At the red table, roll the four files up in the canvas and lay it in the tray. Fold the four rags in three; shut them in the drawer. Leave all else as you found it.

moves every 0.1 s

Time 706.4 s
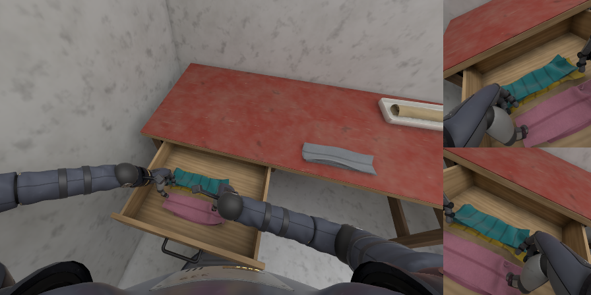C555 R493671306468593485528524593024t515520624i515574625m506543574r490541566l479539560e579625264 L448671319519593469472475407025t515481624i515426625m507456574r490459566l479461559e374577273 E500554

R498515502490500504500 L506515499489500502500
R499518501492500503500 L505518498491500502500
R499520500 L503520498
R499521499e499500499 L501521499499500500500
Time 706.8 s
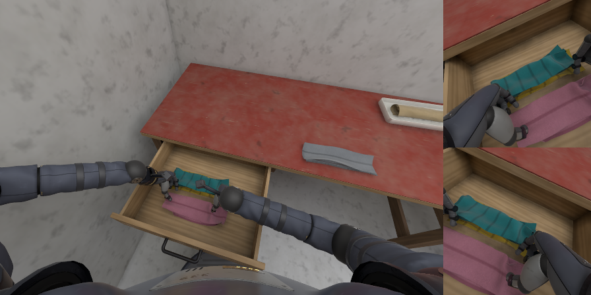C555 R493679306464590476527534590024t515520624i515574625m506543574r490541566l479539560e578625264 L449679318517590459473464411025t515481624i515426625m507456574r490459566l479461559e379579279 E500554

R499518498500500500500 L501518498
R500512500 L500512498
R500507500 L500506500
L500503500
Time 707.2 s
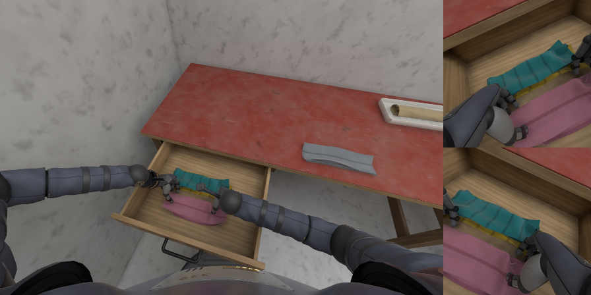C555 R492683306464590476527534590024t515520624i515574625m506543574r490541566l479539560e578625263 L449683317517590459473465411025t515481624i515426625m507456574r490459566l479461559e381582280 E500554

hold
hold
hold
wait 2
R499501496 L499500497
